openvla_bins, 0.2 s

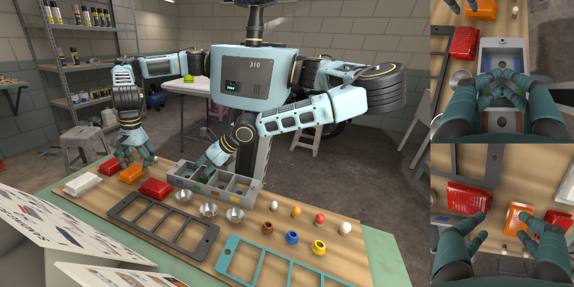R -257 67 664, -4 88 46, -98 -14 17, 53, tips 19 -35 131, 19 34 131, -19 34 131, -19 -34 131. L -48 83 678, -60 56 57, 39 -41 82, 0, tips 19 8 130, 19 -7 130, -19 -9 129, -19 9 129. Base. Camera 464, 4 -88 -47

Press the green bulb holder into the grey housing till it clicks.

128 128 128 128 128 128 121 128 128 128 128 128 128 128 128 128 128 128 128 128 130 129 128 128 128 0 128 125 127 128 132 127 128 132 127 128 124 127 128 128 128
